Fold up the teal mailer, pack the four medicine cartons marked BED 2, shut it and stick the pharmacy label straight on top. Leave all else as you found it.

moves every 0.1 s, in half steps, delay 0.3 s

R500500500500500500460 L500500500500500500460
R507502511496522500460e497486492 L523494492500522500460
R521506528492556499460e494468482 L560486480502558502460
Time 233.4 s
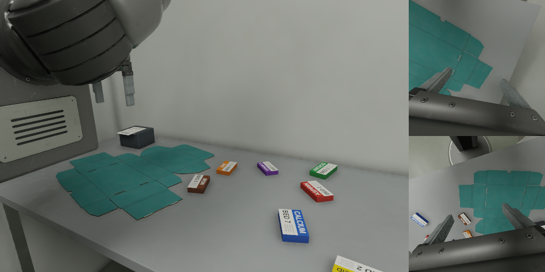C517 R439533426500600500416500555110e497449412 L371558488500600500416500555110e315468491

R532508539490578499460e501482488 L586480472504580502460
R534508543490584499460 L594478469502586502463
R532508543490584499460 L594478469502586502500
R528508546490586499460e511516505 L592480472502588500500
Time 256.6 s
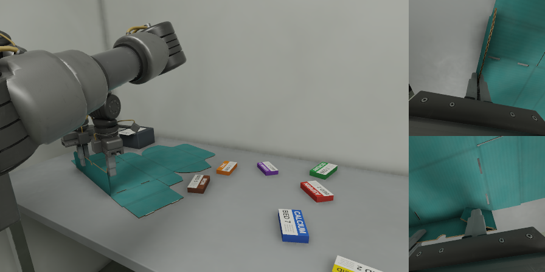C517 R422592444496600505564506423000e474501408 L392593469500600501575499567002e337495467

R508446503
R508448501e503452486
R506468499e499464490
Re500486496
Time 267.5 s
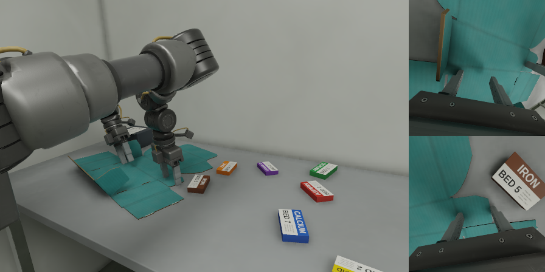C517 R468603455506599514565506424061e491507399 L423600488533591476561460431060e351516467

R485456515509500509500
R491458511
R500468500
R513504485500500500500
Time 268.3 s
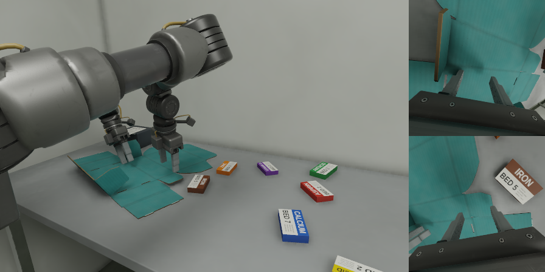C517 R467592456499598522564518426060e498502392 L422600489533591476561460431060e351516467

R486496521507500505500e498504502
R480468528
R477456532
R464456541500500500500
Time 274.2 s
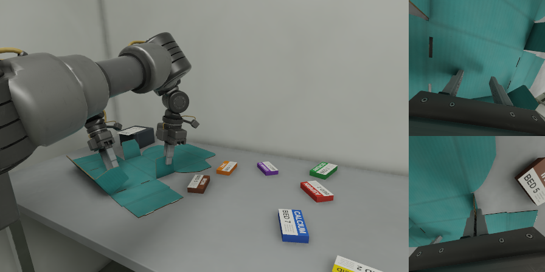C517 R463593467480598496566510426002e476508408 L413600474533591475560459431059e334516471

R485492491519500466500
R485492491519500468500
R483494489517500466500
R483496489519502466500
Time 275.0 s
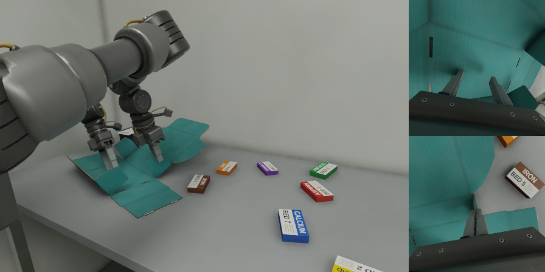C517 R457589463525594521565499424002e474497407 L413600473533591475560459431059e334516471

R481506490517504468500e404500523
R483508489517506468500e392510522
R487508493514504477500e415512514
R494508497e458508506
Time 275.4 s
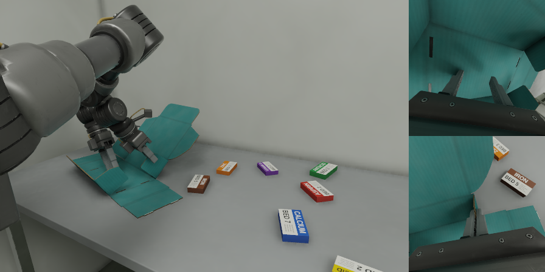C517 R453588460548581533562495422002e458494411 L413600473533591475560459431059e334516471

R498506500500498498500e490502501
Re500506502
hold
R500506502498500500500
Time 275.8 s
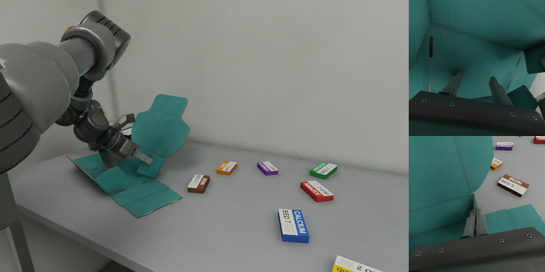C517 R451588459562568539558494419002e441495414 L413600473534591475560459431059e334516471

L498498502500500502500
L493480509503500506500
R500506500 L482468520507500511500
L471470535516500517500e519448490
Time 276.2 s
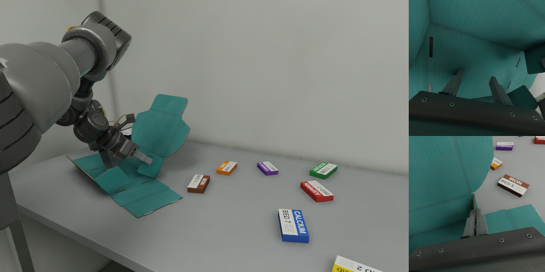C517 R451588459562568539558494419002e442496414 L413600473533591475560459431059e334516471

L462478544518502524500
L456478550518504526500
L455478556518508526500
L455482562514514525500
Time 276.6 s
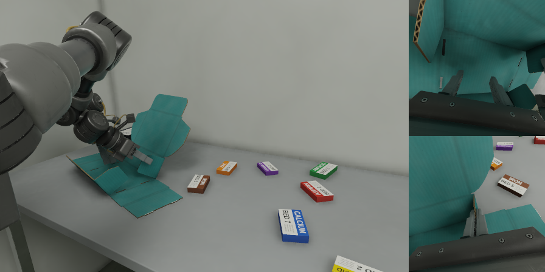C517 R451588459562568539558494419002e442495414 L410595477526595481563469429060e336508470

L475492556508514519500
L506512546503508512500
L529526533
L539532529
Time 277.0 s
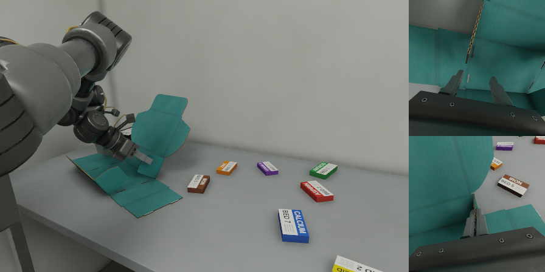C517 R451588459562568539558494419002e442496414 L400591489507599492562490422060e343500467

L532524519
L515512509
hold
hold
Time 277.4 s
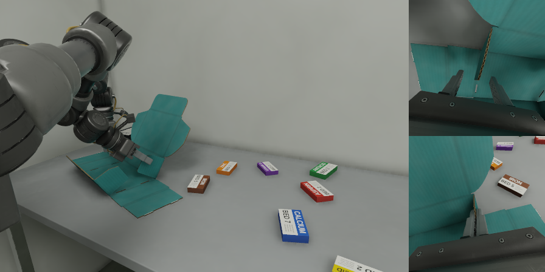C517 R451588459562568539558494419002e442495414 L404595497501600493559494420060e357505463

hold
L502500500500500500460
L500500500500500500460
L500500500500500500460
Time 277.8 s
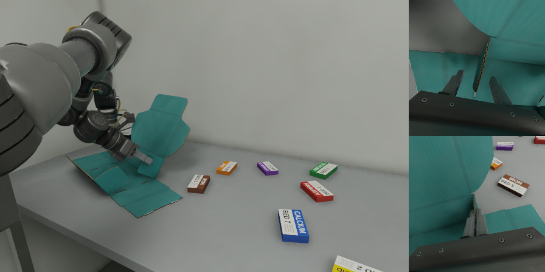C517 R451588459562568539558494419002e442495414 L406596499501600493559494420060e360507462

L500502500500500500460
L500502500500500500468
hold
hold
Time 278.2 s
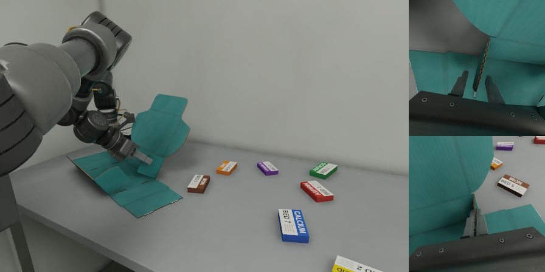C517 R451588459562568539558494419002e442495414 L406596498501600494559494420032e360507462

hold
hold
hold
R500506500498500500540 L502500500502500498500
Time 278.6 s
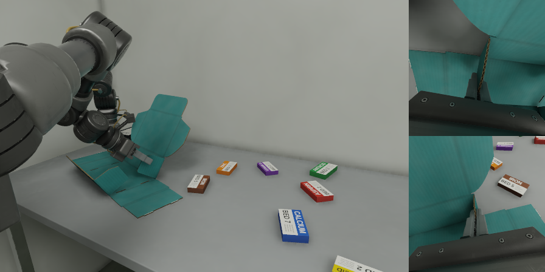C517 R451588459562568539558494419002e442495414 L406596498501600494560494420002e360507462

R500506500498500500540 L502502500
R500506500498500500540 L502502500504500496500
R500498500498500502540 L500502500506500495500
R487478493493500511500 L500502500506498495500
R474458484488502517500 L500502500504498496500
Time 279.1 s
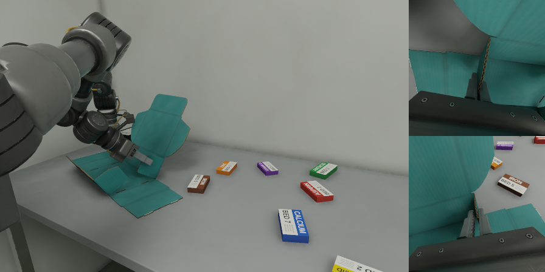C517 R450589459562568539558493419018e441496414 L406596498502600494560494420002e359507462

R470450479484502522500e516428474 L500502498504500496500
R473454472486506525500e521426470 L500504498506498495500
R491470443495518539500e575444465 L499508494513490491500
R512488413505534552500e634462452 L501512492523482486500
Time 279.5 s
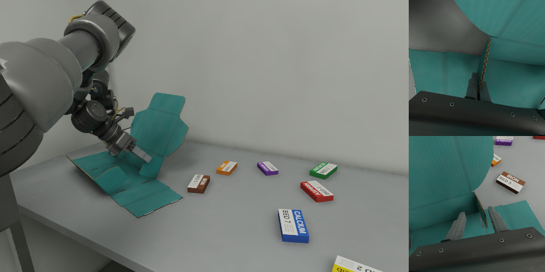C517 R447583456556576534558493419050e445491413 L406596498504600497560495420002e355506464

R525496397509540559500e665476435 L505514488527478484500
R526500393507544560500 L505516488524478482500
R525500397505548558500e667520413 L503518490524482478500
R523504401501556558500 L499520492524486476500
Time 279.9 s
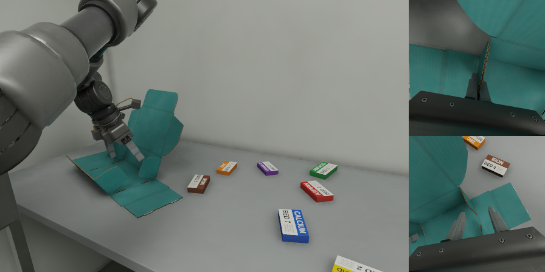C517 R446577443535590526544509411050e460478405 L406598497511599511567500426002e347505467

R524506411493562553500 L499522494524490474500
R525508419486564549500 L499522494522492474500
R522512428482566546500 L498516496513496485500
R522512432478568544500
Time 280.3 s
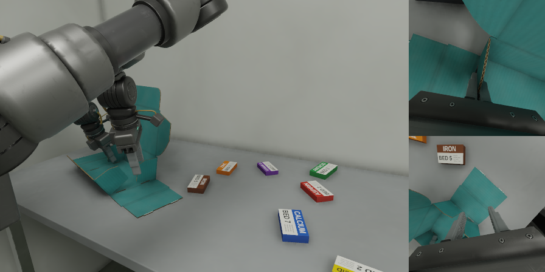C517 R451577421503597522501522403050e495480386 L406601495525591532576502436002e336508470

R522512436478568542500e571544395
R519510442480562540500
R511504465488538525500
R503502490495514509500
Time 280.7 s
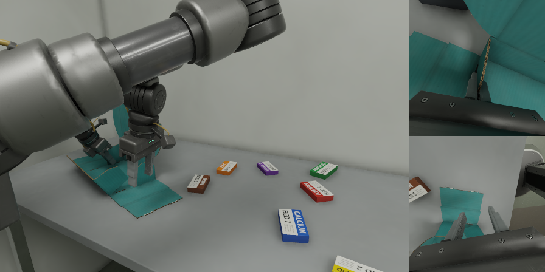C517 R456579407482597514455505411050e516490365 L406603494533585541578500438002e330512472

hold
hold
hold
hold
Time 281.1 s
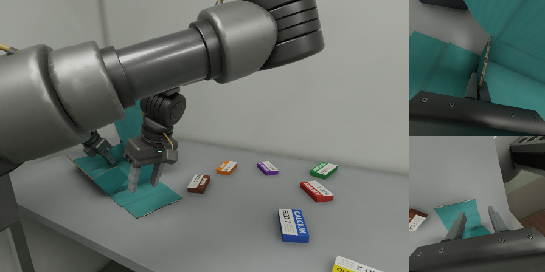C517 R458580399467594513431486429050e524496350 L406603494532585541578500438002e330512472

R500498500
R500498502
hold
hold
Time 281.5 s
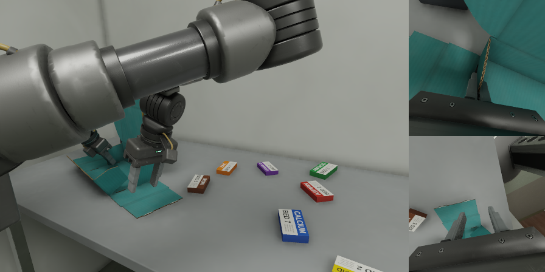C517 R458580399468594512431486429050e524496351 L406603494532585541578500438002e330512472

hold
R498500500500500500540 L498498502491500495500
R498500498500500500540 L498492502483500488500
R496498498500502500540 L498486502480500484500
R494502501500502500540 L498486500483500486500
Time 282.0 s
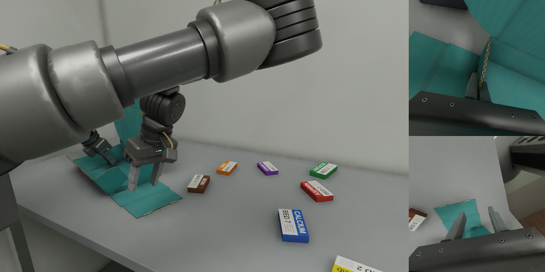C517 R458580399468594512431486429050e524496351 L406603494532585541578500438002e330512472

R492524505500500500538 L498492500487500491500
R489550511 L500498502493500495500
R489560515
R487560515
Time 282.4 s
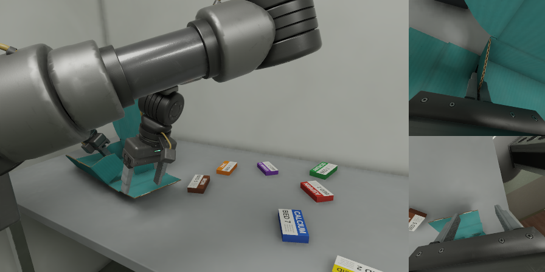C517 R458580399468594513431486429086e524496351 L406600494540586531578486439002e322512472

R487560515e493536535
R486552517
R478520526502502498500 L500506498502500502500
R469484535504502496500 L502510498505500506500
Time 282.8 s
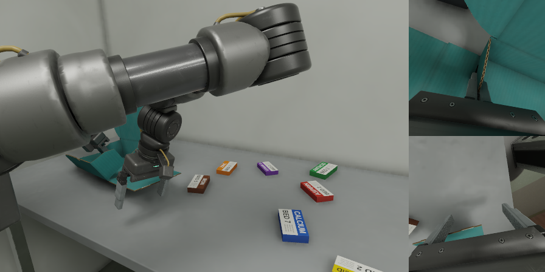C517 R455591402468594512431486429110e523504358 L406599495541586530577484439002e321513472

R462462544505502493500 L502510498507500505500
R454454550505502493500 L505508493504504504500
R452458551505502488500 L504508496504504504500
R450462551506504481500e423440581 L504510496507502505500
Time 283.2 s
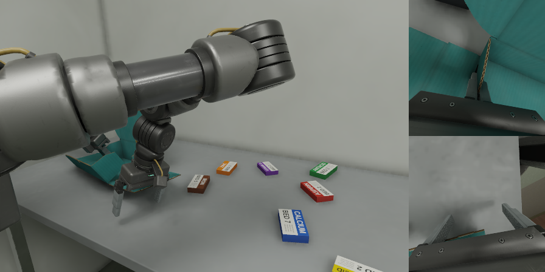C517 R451596407469594514430487430110e519506367 L405600495538586533579488440002e323512472

R448472547512506473500e396436594 L504510498507502505500
R447482541515506468500e376440596 L504510498507500505500
R466492523512504479500e413466560 L504512496504490504500
R489496509505502491500e466488521 L505514491502480502500
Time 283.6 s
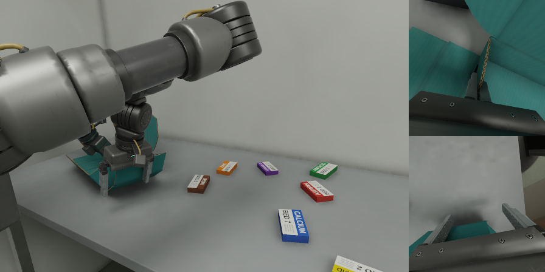C517 R441588418479596519427497432110e507496382 L406602494534586538579496438002e327512472

L507518489498476504500
L509522489498476502500
L505522491498484502500
hold
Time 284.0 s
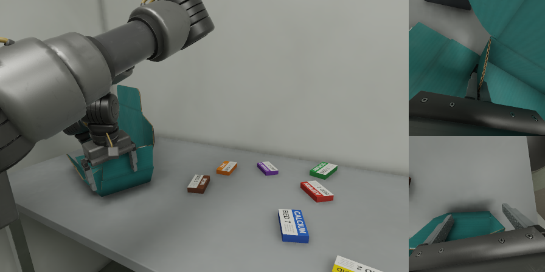C517 R433585423495596527425514435110e490488395 L406603494530585544583500444002e333512471

hold
L500522498496498502500
hold
hold
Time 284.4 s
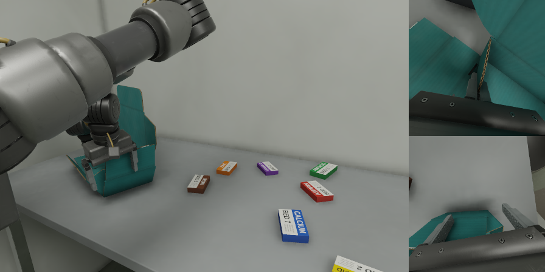C517 R433585423494596527425514435110e490488395 L408603493525585547588500453002e338513470

hold
hold
R500502504
R501502506
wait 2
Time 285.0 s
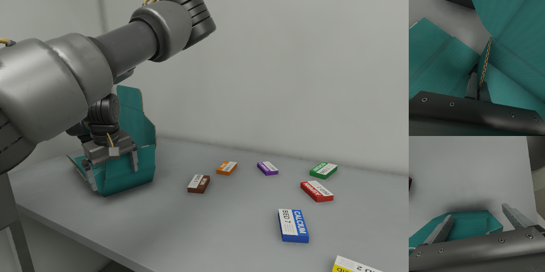C517 R434585423494596527425514435110e490488395 L408603493525585547589500453002e338513470

hold
R473502509503506490500 L500522498496498502508
R443502515508514479500
R430500526514516473500 L500522498
R439498536517512470500
